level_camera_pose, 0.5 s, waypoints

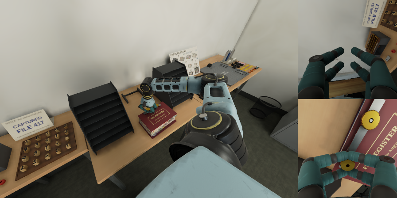R -6 555 470, 0 100 0, 89 0 -45, 0, tips 19 -5 108, 19 7 108, -19 6 108, -19 -6 108. L -573 313 17, -74 17 65, 13 98 -11, 13, tips 19 15 131, 19 -15 131, -19 -15 131, -19 15 131. Base. Head -49 43. Camera 646, 0 68 73, 100 0 0
R498639367500600500589500455000t500500500i500500500m500500500r500500500 L357578254426517565513598489013t500500500i500500500m500500500r500500500 B500500500 E500500

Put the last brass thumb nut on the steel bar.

R498641368499600500589501455000t500504498i500496497m500496497r500504497 Lt500499500
